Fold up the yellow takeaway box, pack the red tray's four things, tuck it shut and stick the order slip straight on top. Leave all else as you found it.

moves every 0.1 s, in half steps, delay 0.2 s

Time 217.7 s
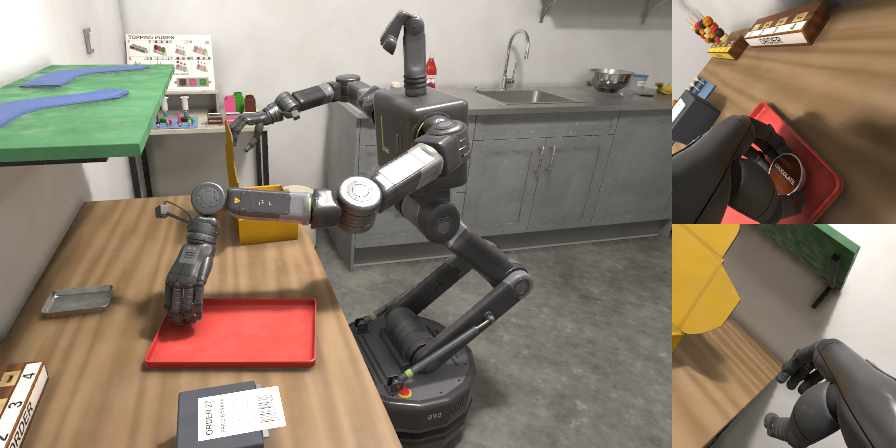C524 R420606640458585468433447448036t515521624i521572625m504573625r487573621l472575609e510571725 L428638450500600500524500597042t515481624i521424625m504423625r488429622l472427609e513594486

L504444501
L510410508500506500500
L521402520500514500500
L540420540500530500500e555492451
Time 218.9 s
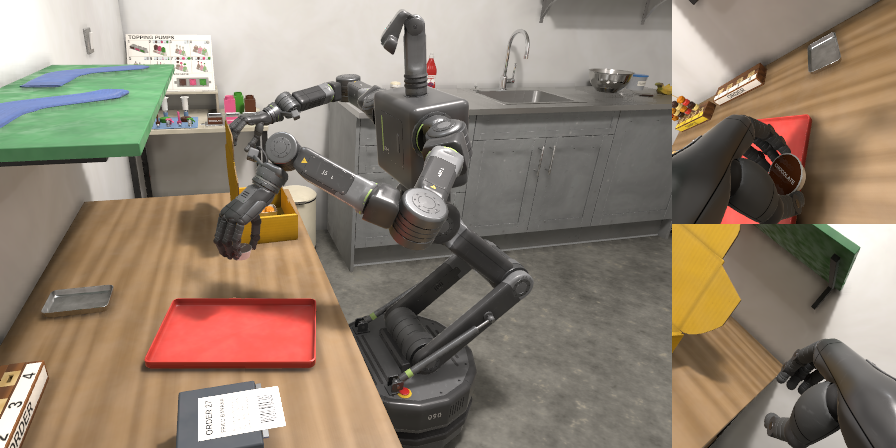C524 R420606640458585468433447448036t515521624i521572625m504573625r487573621l472575609e509571725 L456614479499600497585502553042t515481624i521424625m504423625r488429622l472427609e547592465

L551490609500576500500e540486487
L532492616500574498500e505498497
L513494622500576498500
L496496628502576500500
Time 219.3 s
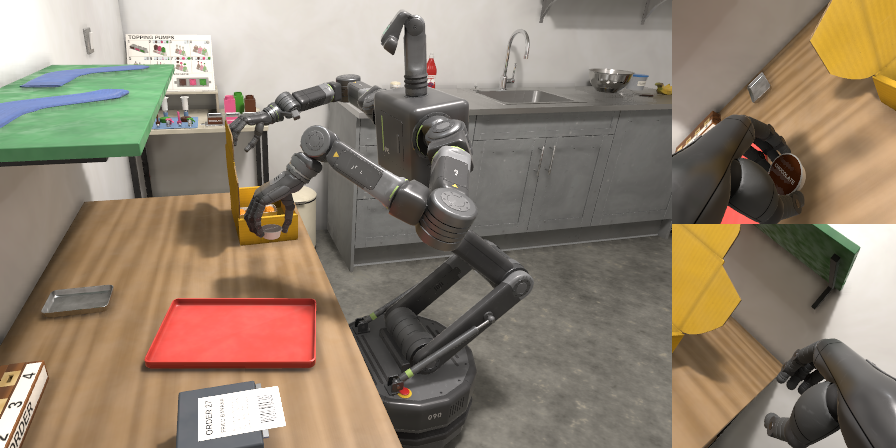C524 R421606640458585468433447448036t515521624i521572625m504573625r487573621l472575609e509572725 L467613500498600496600502505042t515481624i521424625m504423625r488429622l472427609e555590463

L484498629502574500500
L478498630500572500500
L476498630500572500500
L476500630500572500500
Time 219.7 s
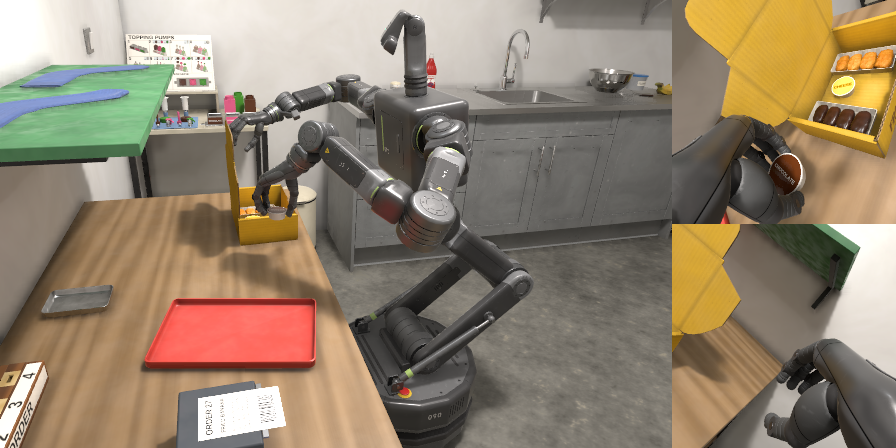C524 R420606640458585468433447448036t515521624i521572625m504573625r487573621l472575609e510572725 L465612526497600497590501456042t515481624i521424625m504423625r488429622l472427609e541594468

L474500629500574500500
L475502627498572500500
L476502620498568500500
L482510600500558500500
